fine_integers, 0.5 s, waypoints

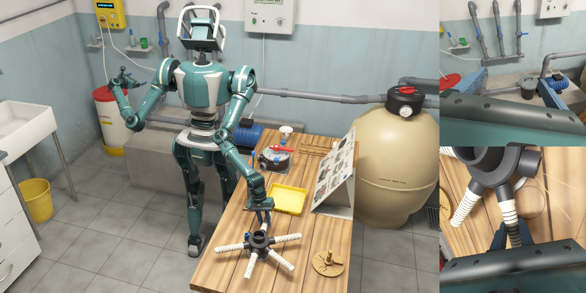R -435 -466 836, -20 -29 -94, -2 96 -29, 24. L 216 536 1143, 97 -11 -20, -16 -94 -28, 110. Base. Camera -1621 -759 2058, 77 32 -55, 36 -93 -4
-43512,-46558,83622,-83,-29093,4307,2411,21598,53606,114271,-23023,4729,-19070,11000,0,0,0

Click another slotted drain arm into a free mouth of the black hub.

-44125,-46505,83918,-113,-28953,4353,10,21340,53605,114335,-22990,4731,-19100,11000,-71,-7,-22
